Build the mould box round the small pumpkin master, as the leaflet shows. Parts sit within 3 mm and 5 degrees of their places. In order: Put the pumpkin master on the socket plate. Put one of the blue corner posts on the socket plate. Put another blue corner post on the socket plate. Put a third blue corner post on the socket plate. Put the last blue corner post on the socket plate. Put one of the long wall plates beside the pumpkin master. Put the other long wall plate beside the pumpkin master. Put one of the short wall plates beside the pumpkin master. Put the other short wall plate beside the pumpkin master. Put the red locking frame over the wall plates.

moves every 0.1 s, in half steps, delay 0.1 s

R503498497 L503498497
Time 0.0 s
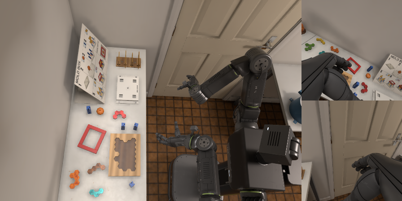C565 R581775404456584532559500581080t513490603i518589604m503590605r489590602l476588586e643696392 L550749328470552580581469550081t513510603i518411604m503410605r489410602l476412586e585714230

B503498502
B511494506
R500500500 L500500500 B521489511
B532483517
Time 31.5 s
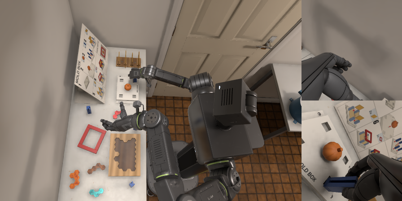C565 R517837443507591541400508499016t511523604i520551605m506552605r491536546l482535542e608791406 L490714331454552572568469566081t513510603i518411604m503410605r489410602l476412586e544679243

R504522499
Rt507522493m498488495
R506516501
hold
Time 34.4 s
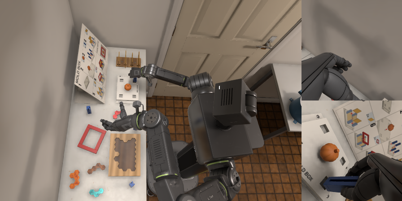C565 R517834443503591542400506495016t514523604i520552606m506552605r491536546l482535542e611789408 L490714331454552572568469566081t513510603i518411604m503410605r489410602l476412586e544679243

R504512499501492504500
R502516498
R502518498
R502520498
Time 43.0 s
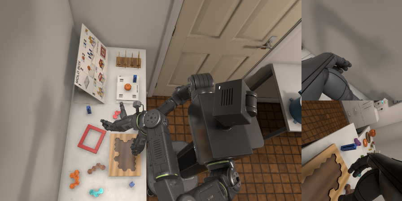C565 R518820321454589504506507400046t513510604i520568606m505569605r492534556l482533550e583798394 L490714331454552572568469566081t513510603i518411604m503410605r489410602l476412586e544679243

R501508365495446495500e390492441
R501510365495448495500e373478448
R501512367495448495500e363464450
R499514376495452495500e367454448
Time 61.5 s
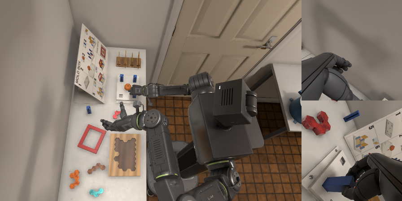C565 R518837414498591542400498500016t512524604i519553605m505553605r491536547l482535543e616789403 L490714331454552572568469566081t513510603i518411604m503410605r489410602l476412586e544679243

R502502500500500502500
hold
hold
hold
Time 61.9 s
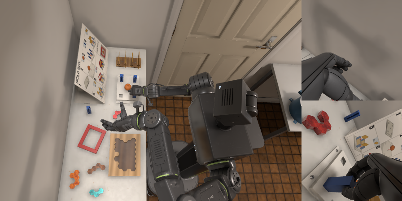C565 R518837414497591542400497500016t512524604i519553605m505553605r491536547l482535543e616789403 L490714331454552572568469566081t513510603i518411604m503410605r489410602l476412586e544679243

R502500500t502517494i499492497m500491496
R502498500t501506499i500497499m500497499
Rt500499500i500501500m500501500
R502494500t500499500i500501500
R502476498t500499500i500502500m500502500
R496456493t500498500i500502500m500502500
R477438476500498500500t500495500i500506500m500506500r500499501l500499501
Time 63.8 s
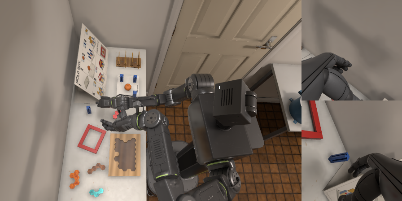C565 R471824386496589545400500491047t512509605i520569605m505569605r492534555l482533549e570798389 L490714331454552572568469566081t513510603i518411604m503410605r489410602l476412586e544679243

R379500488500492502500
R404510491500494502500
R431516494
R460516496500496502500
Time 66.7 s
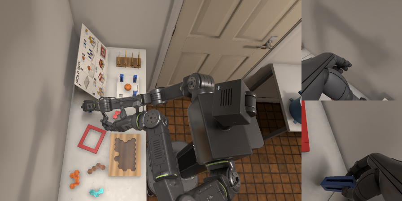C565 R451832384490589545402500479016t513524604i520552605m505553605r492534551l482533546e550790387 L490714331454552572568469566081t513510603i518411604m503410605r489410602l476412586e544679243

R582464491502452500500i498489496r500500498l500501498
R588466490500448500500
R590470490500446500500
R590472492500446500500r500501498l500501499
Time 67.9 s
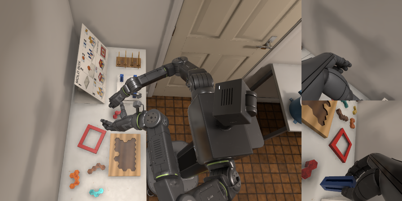C565 R487822389460588524449500414016t513524604i520552605m506553605r491535547l482535543e580776430 L490714331454552572568469566081t513510603i518411604m503410605r489410602l476412586e544679243

R539514582498448500500e489378574
R534516587500450500500e495412548
R529518590500450500500
R527520584500452502500
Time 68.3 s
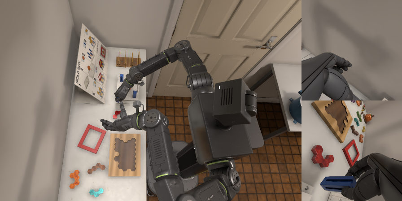C565 R493825401456589512475500403016t513524604i520552605m506553605r491535547l482535543e580758443 L490714331454552572568469566081t513510603i518411604m503410605r489410602l476412586e544679243

R525526571498456502500
R521530555498464502500
R515524534
R508514517
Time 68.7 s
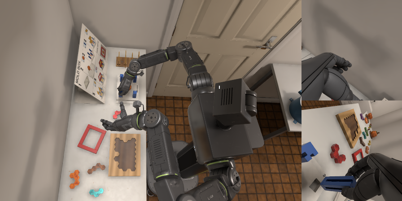C565 R496829412454589501497499400016t513524604i520552605m506553605r491535547l482535543e582759443 L490714331454552572568469566081t513510603i518411604m503410605r489410602l476412586e544679243

hold
hold
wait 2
R504502499
R504508499502502498500
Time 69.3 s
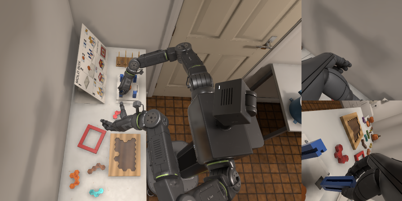C565 R497831413453589499500499400016t513524604i520552605m506553605r491535547l482535543e581761442 L490714331454552572568469566081t513510603i518411604m503410605r489410602l476412586e544679243

R504512499
R504512499500504498500
R502506500500504498500
hold
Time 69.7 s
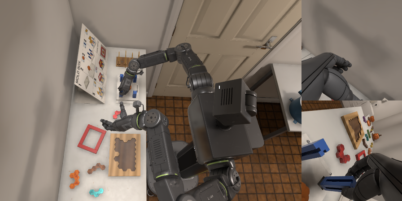C565 R497833414454589500499500400016t513524604i520552605m506553605r491535547l482535543e581761441 L490714331454552572568469566081t513510603i518411604m503410605r489410602l476412586e544679243

hold
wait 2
R504500497
R501502496
hold
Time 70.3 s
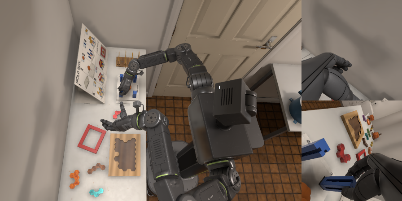C565 R497833414455589501498500400016t513524604i520552605m506553605r491535547l482535543e581762441 L490714331454552572568469566081t513510603i518411604m503410605r489410602l476412586e544679243

hold
hold
hold
R504500499498500502500
hold
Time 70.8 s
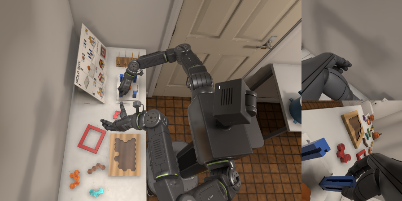C565 R497834413455589501498500400016t513524604i520552605m506553605r491535547l482535543e581762441 L490714331454552572568469566081t513510603i518411604m503410605r489410602l476412586e544679243

R504502499
R504504497
R502508498
R502512498
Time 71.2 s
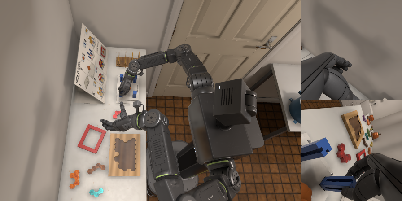C565 R497834413454589500498499400016t513524604i520552605m506553605r491535547l482535543e581763441 L490714331454552572568469566081t513510603i518411604m503410605r489410602l476412586e544679243

R502516498
R502518498
hold
hold
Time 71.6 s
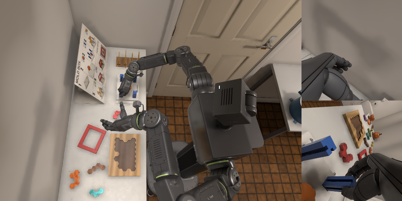C565 R497837413454589500498499400016t513524604i520552605m506553605r491535547l482535543e581765439 L490714331454552572568469566081t513510603i518411604m503410605r489410602l476412586e544679243

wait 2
Rt501512497i499495499m499494498
R502498500t501500500i500500501m500499500
Rt500499500i500501500m500501500
R504494499t500499500i500501500m500502500
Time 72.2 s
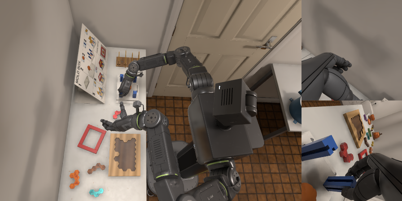C565 R497837413454589500498499400018t513522605i520553606m505553606r491535547l482535543e581765439 L490714331454552572568469566081t513510603i518411604m503410605r489410602l476412586e544679243

R504476501t500499499i500502499
R507454507500502500500t500498500i500503500m500503500
R517440521500512500500t500492500i500508500m500508500r500500502l500500501e523442532
R530440535500524500500i500509500m500509500r500499503l500498504
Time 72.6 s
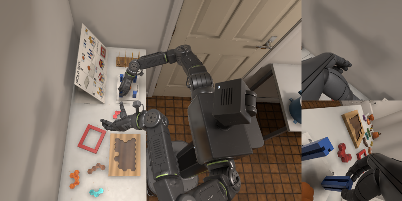C565 R497834414454589500497499400023t512520604i520556605m505557605r491535547l482535543e582763440 L490714331454552572568469566081t513510603i518411604m503410605r489410602l476412586e544679243

R539450549500536500500t500495500r500499506
R545464558500546500500l500499502
R548478564500550500500r500500504l501500501
R549488570500552500500l501500501
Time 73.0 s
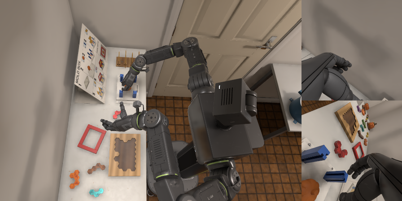C565 R503826422455589509479499402038t512514604i520564605m505565606r491534553l481533547e589753445 L490714331454552572568469566081t513510603i518411604m503410605r489410602l476412586e544679243

R549494572500552500500r500500502
R546498574500554500500l500500501e569496490
R542498577500554502500l500500501e568510482
R537498580500554502500l500500501e564524475
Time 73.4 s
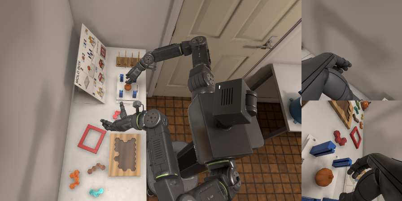C565 R509826434460589520453498412038t512514604i520564605m505565606r491534555l482533548e600750446 L490714331454552572568469566081t513510603i518411604m503410605r489410602l476412586e544679243

R531498583502552502500l500500501e556530472
R525498585502552500500l500500501e545540468
R517500584502552500500e534546467
R511500585502554500500e521540473
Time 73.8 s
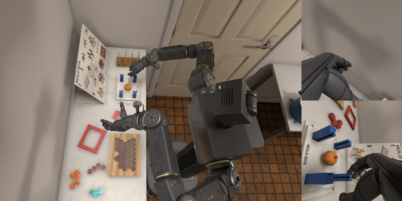C565 R514826447466589531430498428038t512514604i520564605m505565606r491534555l482533549e609754442 L490714331454552572568469566081t513510603i518411604m503410605r489410602l476412586e544679243

R505500587500554500500l501500501e507530482
R501500587500554500500e494524489
R495500587500554500500
R493500587502554500500
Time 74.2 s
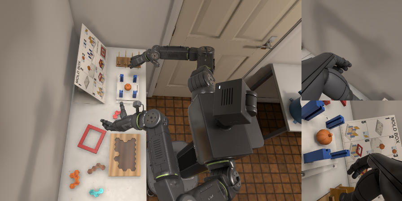C565 R515826461477589539413498451038t512514604i520564605m505565606r491534555l482533550e611759438 L490714331454552572568469566081t513510603i518411604m503410605r489410602l476412586e544679243

R491502588502554500500
R489504586502552500500
R490512573502544500500
R492520559502536500500
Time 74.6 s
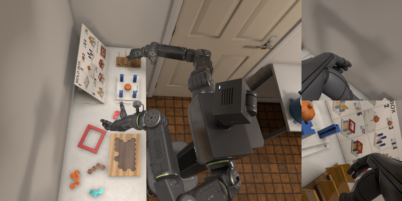C565 R514827475489589544403499477038t512514604i520564605m505565606r491534555l482533550e607764437 L490714331454552572568469566081t513510603i518411604m503410605r489410602l476412586e544679243

R495518538
hold
hold
hold
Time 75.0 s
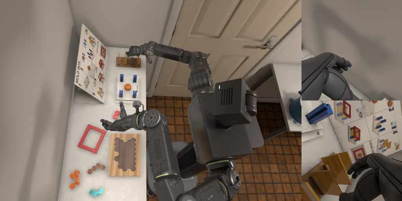C565 R513829481494589545401499489038t512514604i520564605m505565606r491534555l482533550e603768435 L490714331454552572568469566081t513510603i518411604m503410605r489410602l476412586e544679243

hold
R527498501500506500500t500503500i500497500m500497500
R548498505500512500500i499498500m500498500
R565498507500516500500t501510498i499495499m500495498r500500499l500500499
R565498507500516500500t500501500i500499500m500499500r501500500l500500499
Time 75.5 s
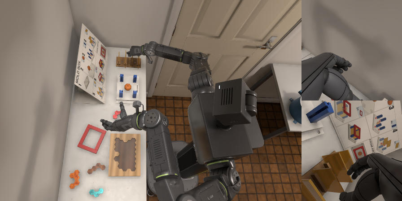C565 R515829481496589545400499492034t512516604i520562605m505563606r491534555l482533550e605769434 L490714331454552572568469566081t513510603i518411604m503410605r489410602l476412586e544679243

R548496506t501507499i500496500m500496499r500500499
Rt500498501i500500501m500500501r500500501l500500501
Rt500505500i500498500m500498500r499500500l500500501
Rt499497501i500501500m500501501r500500501
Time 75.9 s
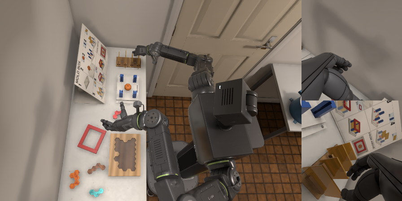C565 R523829483498589545400499498025t513521604i520559605m505560605r492534555l482533549e610769432 L490714331454552572568469566081t513510603i518411604m503410605r489410602l476412586e544679243

hold
hold
R504498497
hold
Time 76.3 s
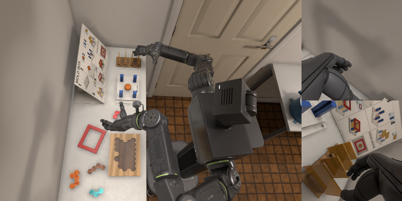C565 R524829483499589545400499499028t512519605i520560605m505560606r492534556l482533550e611769432 L490714331454552572568469566081t513510603i518411604m503410605r489410602l476412586e544679243

hold
R503498495
hold
hold
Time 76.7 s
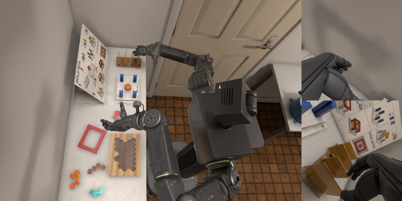C565 R524829483499589545400499499029t512519605i520560605m505560606r492534556l482533550e611769431 L490714331454552572568469566081t513510603i518411604m503410605r489410602l476412586e544679243

R502498498
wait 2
R502516498500500498500t500506500i500495500m500494500
R502534498
R500546498t500506500i500495500m500494500
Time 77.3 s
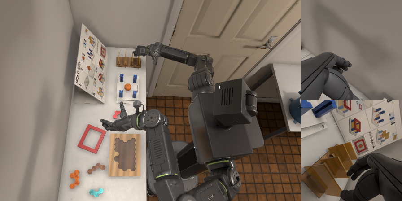C565 R524830482499589545400499499027t512520605i520559605m505559606r492534556l482533550e611770431 L490714331454552572568469566081t513510603i518411604m503410605r489410602l476412586e544679243

R500548498t500506500i500495500m500494500
R502540498t500505500i500495500m500494500
R502532498t500506500i500495500m500494500
R504520497t500506500i500495500m500494500
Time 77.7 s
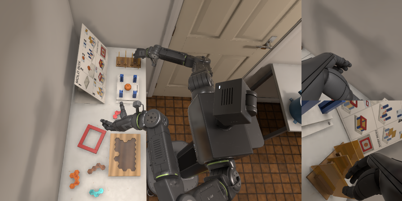C565 R523837482500589545400500499011t512528605i520552605m505551606r492534556l482533550e608772431 L490714331454552572568469566081t513510603i518411604m503410605r489410602l476412586e544679243

Rt500506500i500495500m500494500
Rt500506500i500494500m500494500
Rt500501499i500494500m500499499
Rt501509497i499497499m500495497r500500499
